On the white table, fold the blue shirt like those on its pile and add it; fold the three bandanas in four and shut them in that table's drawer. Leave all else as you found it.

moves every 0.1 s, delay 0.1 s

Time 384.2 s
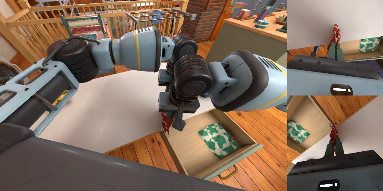C550 R528594303500600508400500504008e605547281 L532593328499600492600501496003e458541319 E512550

B499496477
B500498489
hold
hold
hold
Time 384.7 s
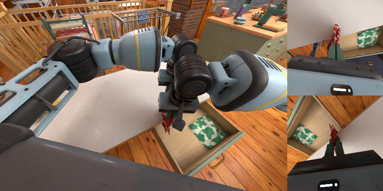C550 R528594303500600508400500504008e604547283 L532593328499600492600500496003e456541318 E512550

hold
hold
hold
hold
hold
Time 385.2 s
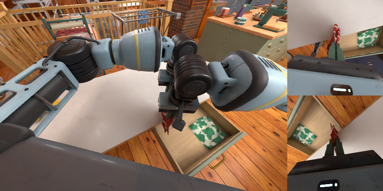C550 R528594303500600508400500504008e604547282 L532593328499600492600500496003e456541318 E512550

hold
hold
hold
hold
hold
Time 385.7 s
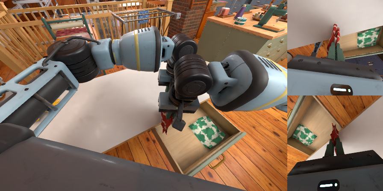C550 R528594303500600508400500504008e604547282 L532593328499600492600500496003e456541318 E512550

hold
hold
hold
hold
hold
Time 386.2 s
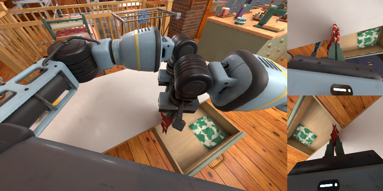C550 R528594303500600508400500504008e604547282 L532593328499600492600500496003e456541318 E512550

hold
hold
hold
hold
hold
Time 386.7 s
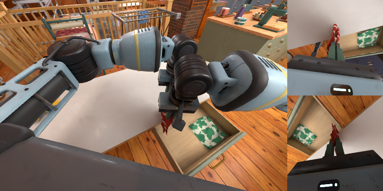C550 R528594303500600508400500504008e604547282 L532593328499600492600500496003e456541318 E512550

hold
hold
hold
L500500500500499500500
R501500501500497500500 L498500501500497500500
